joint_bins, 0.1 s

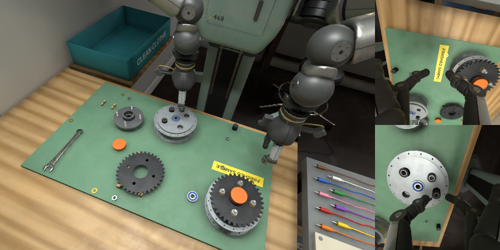R joints 114 25 -114 137 -63 5 6, 337 -87 102, -2 3 -100, -97 -23 1, 32, tips 0 -26 145, 23 102 129, 0 24 147, -23 103 129. L joints 124 40 -125 119 -67 17 -10, 464 210 144, -1 0 -100, 100 9 -1, 32, tips 0 26 145, 23 -103 129, 0 -24 146, -23 -100 132. Torso joints 692. Base. Camera 869 66 626, -64 -15 -76, -34 94 10

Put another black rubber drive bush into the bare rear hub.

128 127 128 128 127 128 129 65 128 128 128 128 128 128 128 128 128 128 128 128 128 128 128 128 128 128 128 64 128 128 128 128 128 128 128 128 128 128 128 128 128 128 128 128
